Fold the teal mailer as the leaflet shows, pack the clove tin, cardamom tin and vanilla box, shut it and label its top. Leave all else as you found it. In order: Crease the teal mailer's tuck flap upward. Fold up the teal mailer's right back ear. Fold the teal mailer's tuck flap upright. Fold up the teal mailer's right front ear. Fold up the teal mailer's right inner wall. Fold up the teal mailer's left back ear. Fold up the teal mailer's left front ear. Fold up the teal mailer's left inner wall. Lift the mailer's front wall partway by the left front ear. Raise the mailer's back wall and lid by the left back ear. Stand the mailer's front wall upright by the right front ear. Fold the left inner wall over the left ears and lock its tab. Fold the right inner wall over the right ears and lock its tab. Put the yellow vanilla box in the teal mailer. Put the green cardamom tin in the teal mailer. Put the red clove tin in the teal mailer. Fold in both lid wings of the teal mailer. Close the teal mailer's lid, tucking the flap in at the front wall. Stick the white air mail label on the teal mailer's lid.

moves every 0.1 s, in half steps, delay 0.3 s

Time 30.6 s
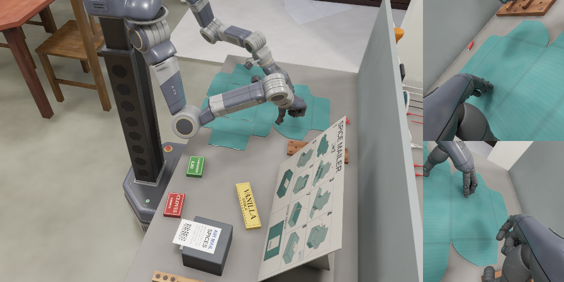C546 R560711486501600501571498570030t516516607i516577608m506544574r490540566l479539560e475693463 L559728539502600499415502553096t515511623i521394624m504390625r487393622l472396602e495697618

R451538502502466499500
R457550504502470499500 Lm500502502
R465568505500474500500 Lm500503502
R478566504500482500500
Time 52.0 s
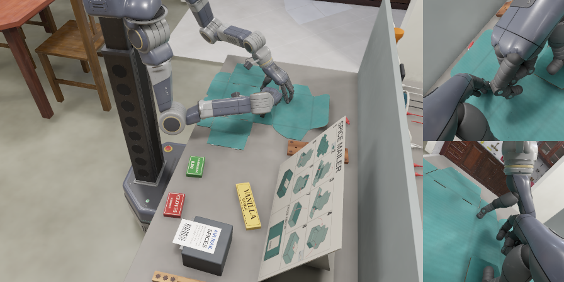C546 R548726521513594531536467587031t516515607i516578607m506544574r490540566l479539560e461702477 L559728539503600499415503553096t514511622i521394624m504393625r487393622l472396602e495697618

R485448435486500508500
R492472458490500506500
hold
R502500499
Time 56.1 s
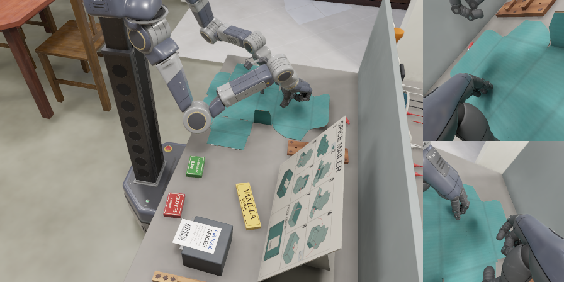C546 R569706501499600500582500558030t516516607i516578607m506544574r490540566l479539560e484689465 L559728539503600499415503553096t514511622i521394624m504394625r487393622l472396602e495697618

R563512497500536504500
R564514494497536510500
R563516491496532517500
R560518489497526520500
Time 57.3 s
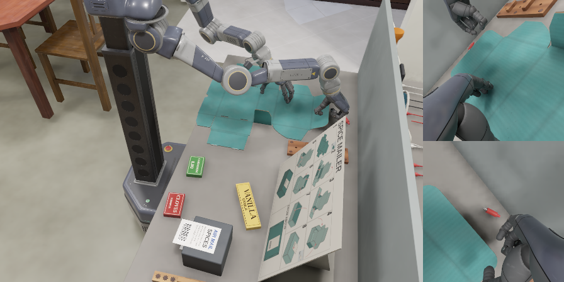C546 R601721497473596500596527501030t516516607i516578607m506544574r490540566l479539560e513665481 L559727539503600498415504553096t515511622i521394624m504394626r487393622l472396602e494697618

Lm498496500
hold
hold
Lm498496500
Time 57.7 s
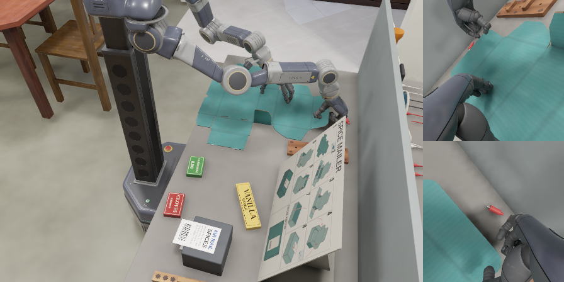C546 R601724497473596500596527501030t516516607i516578607m506544574r490540566l479539560e513666482 L559727539503600499415503553096t515511622i521394624m504394626r487393622l472396602e494697618

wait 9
Lm498495500
hold
hold
hold
hold
Lm498496501
hold
hold
hold
hold
hold
hold
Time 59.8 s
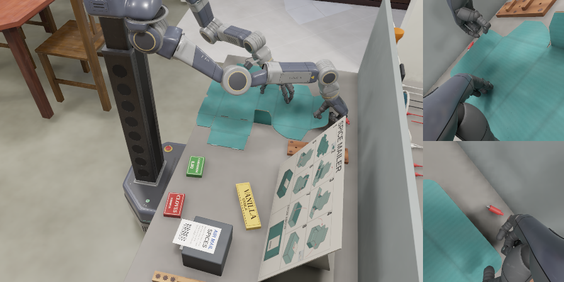C546 R601724497473596500596527501030t516516607i516578607m506544574r490540566l479539560e513666482 L559728539503600499415503553096t515511622i521394624m504394625r487393622l472396602e494697618

hold
hold
hold
hold
hold
Lm498495501
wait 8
Lm498495500
R496504500
R483512505
R472516506
R472508506
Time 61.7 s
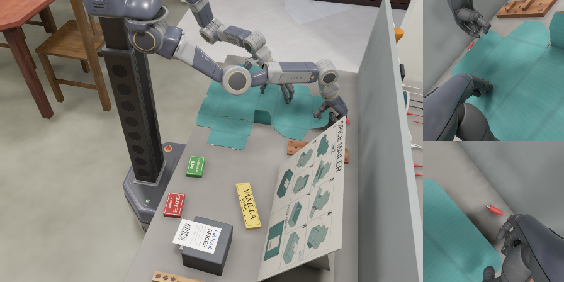C546 R601724497473596500596527501030t516516607i516578607m506544574r490540566l479539560e513666482 L559727539503600499415503553096t515511622i521394624m504394626r487393622l472396602e494697618

R476494505
R476478505
R472470506e486512480 Lm499495500
R469472508
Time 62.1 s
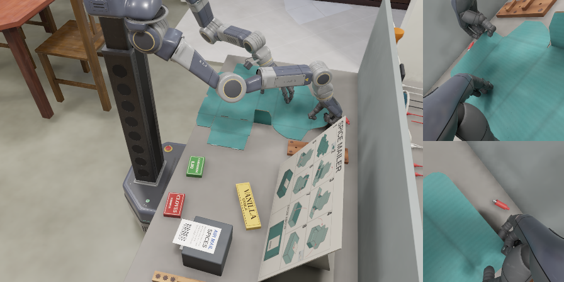C546 R596726499474596500596526501030t516516607i516578607m506544574r490540566l479539560e509672480 L559727539503600499415503553096t514511622i521394624m504394625r487393622l472396602e494697618

R467476509i500497500
R465482509
R459490512500500504500i501495500
R449496513501498513500i501495499 Lm498495500
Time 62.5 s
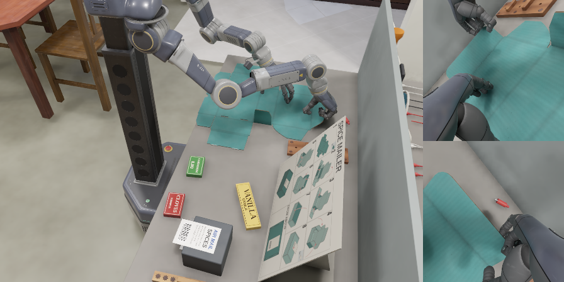C546 R590720500474597500597526501031t516516607i516580608m506544574r490540566l479539560e505675476 L559727539503600499415503553096t515511622i521394624m504394625r487393622l472396602e494697618

R441508514500498517500i501494499
R446526515
R455540511500500504500i501494499
R467544509
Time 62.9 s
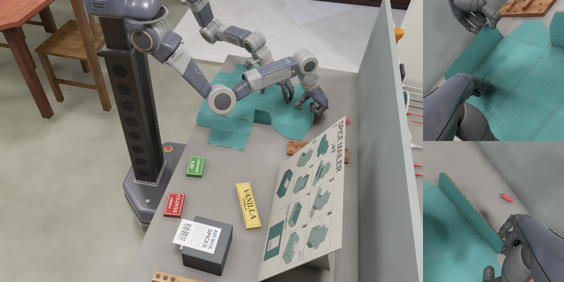C546 R581717502470596500595530501031t516516607i516580608m506544574r490540566l479539560e501679474 L559728539503600499415503553096t515511622i521394624m504394625r487393622l472396602e494697618

R478542504 Lm498495500
R488536502
R498518501
R504488499i500500501
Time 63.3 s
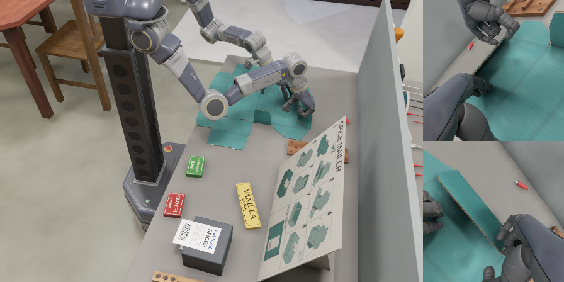C546 R571723505466594500594534501029t516516607i516576607m506544574r490540566l479539560e495685475 L559728539503600499415503553096t514511622i521394624m504393625r487393622l472396602e494697618

R516462496i500501501 Lm498495501
R539446491i499502501
R557440486499500498500
R564442483500500489500i499502501
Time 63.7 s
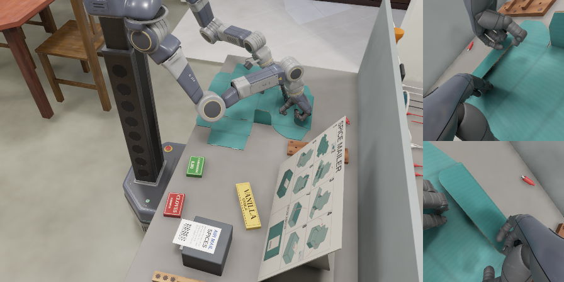C546 R570726505466594500594534501028t516516607i517574607m506544574r490540566l479539560e493687475 L559728539502600499415503553096t515511622i521394624m504393625r487393622l472396602e495696618

R556456485501500485500i500502500
R531478490500500489500
R509494496
hold
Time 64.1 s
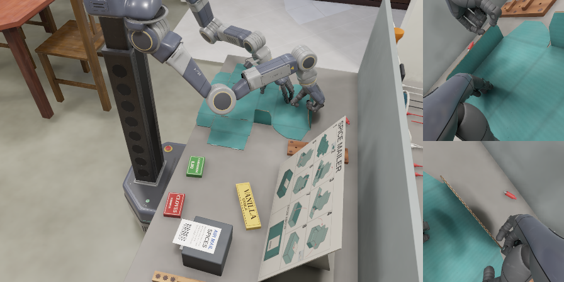C546 R581713503469595499595531501029t516516607i516576608m506544574r490540566l479539560e502678475 L559727539503600499415503553096t515511622i521394624m504393625r487393622l472396602e494697618

hold
Lm498495500
hold
hold
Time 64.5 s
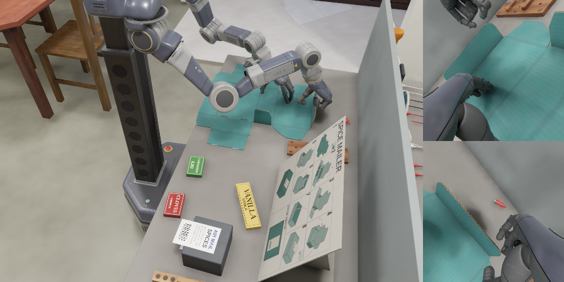C546 R585710501474596500596526501030t516516607i516578608m506544574r490540566l479539560e504677475 L559727539503600499415503553096t514511622i521394624m504393625r487393622l472396602e494697618

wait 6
Lm498496501
hold
hold
hold
hold
hold
Lm498496500
hold
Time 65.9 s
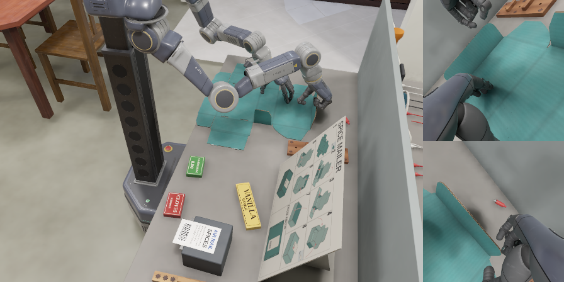C546 R585710501474596499596526501030t516516607i516578608m506544574r490540566l479539560e504677475 L559727539503600499415503553096t514511622i521394624m504393625r487393622l472396602e494697618

hold
R493496492502492495500 L508528503
R482490486503484490500e475518473 L516528502502496506500
R472484477504476488500 L525528503
R468482472505470485500 L533528502m498494501
R465482471504466483500 L533526502505496507500
R461484472505466485500 L526524505t499493502m497493501
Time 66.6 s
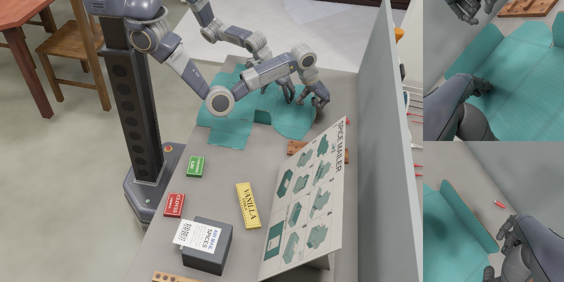C546 R582709500479598499597521510030t516516607i516578608m506544574r490540566l479539560e501679472 L560728539503600498415503553096t517514622i521394624m505395625r487393622l472396602e495696618

R458488476504466488500 L516512507503496507500t498494501
R457490478505464490500 L507494508t497494501m497492500
R452492482503462492500 L496466506m497495500
R446494487502462493500 L478442504501502504500t497500501m500501500
